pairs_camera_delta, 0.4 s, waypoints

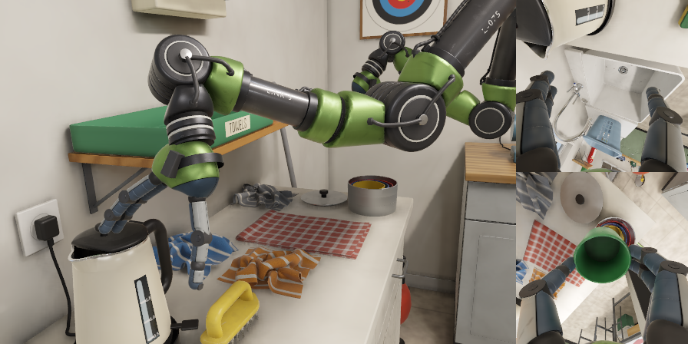R 322 -152 1285, -2 96 28, 97 -5 25, 72, tips 0 -45 145, 12 44 147, -12 44 147. L -137 100 545, -41 91 8, 83 40 -38, 126, tips 0 75 145, 12 -74 147, -12 -74 147. Base. Camera 482, -5 -96 -26

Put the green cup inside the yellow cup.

R: position x=+21 y=+119 z=+13 rotation rx=-2.1 ry=+1.2 rz=-4.0 grip=-15 thumb thumb_x=+0 thumb_y=+16 thumb_z=-2 index index_x=+0 index_y=-14 index_z=-1 middle middle_x=+0 middle_y=-15 middle_z=-1 | L: position x=+0 y=+0 z=+0 rotation rx=+0.0 ry=+0.0 rz=+0.1 | base forward=+0 left=+0 turn_left=+0.0
